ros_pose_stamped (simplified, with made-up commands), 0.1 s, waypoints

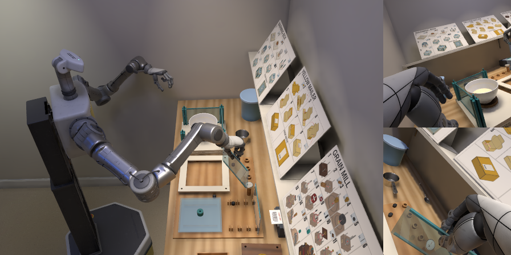R 684 -489 274, 5 0 -100, 99 10 5, 0, tips 17 42 134, 26 57 135, 7 58 135, -11 47 60. L 589 263 236, 19 -52 -83, -81 40 -44, 40, tips 14 -23 134, 26 -79 135, 7 -79 135, -11 -43 71. Base. Camera 139 -1576 1432, 24 74 -63, 93 -35 -6
right_pose: {position: {x: 0.6835, y: -0.4893, z: 0.2736}, orientation: {x: 0.670, y: 0.742, z: 0.016, w: 0.021}}
right_gripper: {position: 0.0000}
right_thumb: {thumb_x: 0.0172, thumb_y: 0.0421, thumb_z: 0.1338}
right_index: {index_x: 0.0263, index_y: 0.0570, index_z: 0.1352}
right_middle: {middle_x: 0.0074, middle_y: 0.0577, middle_z: 0.1348}
right_ring: {ring_x: -0.0107, ring_y: 0.0468, ring_z: 0.0604}
left_pose: {position: {x: 0.5885, y: 0.2634, z: 0.2364}, orientation: {x: 0.467, y: -0.835, z: 0.288, w: 0.045}}
left_gripper: {position: 0.0399}
left_thumb: {thumb_x: 0.0140, thumb_y: -0.0227, thumb_z: 0.1341}
left_index: {index_x: 0.0261, index_y: -0.0787, index_z: 0.1355}
left_middle: {middle_x: 0.0070, middle_y: -0.0790, middle_z: 0.1353}
left_ring: {ring_x: -0.0106, ring_y: -0.0434, ring_z: 0.0711}
base: {forward: 0.0000, left: 0.0000, turn_left: 0.000}

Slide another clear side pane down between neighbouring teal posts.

right_pose: {position: {x: 0.6819, y: -0.4328, z: 0.2785}, orientation: {x: 0.614, y: 0.789, z: 0.021, w: 0.015}}
right_gripper: {position: 0.0004}
right_thumb: {thumb_x: 0.0181, thumb_y: 0.0579, thumb_z: 0.1278}
right_index: {index_x: 0.0239, index_y: 0.0490, index_z: 0.1322}
right_middle: {middle_x: 0.0066, middle_y: 0.0515, middle_z: 0.1316}
right_ring: {ring_x: -0.0107, ring_y: 0.0461, ring_z: 0.0607}
left_pose: {position: {x: 0.5883, y: 0.2638, z: 0.2364}, orientation: {x: 0.467, y: -0.834, z: 0.289, w: 0.045}}
left_gripper: {position: 0.0394}
left_thumb: {thumb_x: 0.0141, thumb_y: -0.0234, thumb_z: 0.1343}
left_index: {index_x: 0.0254, index_y: -0.0796, index_z: 0.1359}
left_middle: {middle_x: 0.0069, middle_y: -0.0788, middle_z: 0.1351}
left_ring: {ring_x: -0.0106, ring_y: -0.0434, ring_z: 0.0698}
